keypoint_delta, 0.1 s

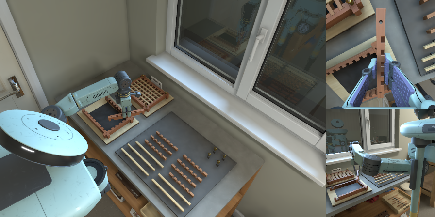R -162 1142 978, 1 100 0, 30 0 -96, 15. Base. Camera 1250, 3 75 66, 100 -4 0

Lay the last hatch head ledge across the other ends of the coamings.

R455500528498500486494500516 B500500500
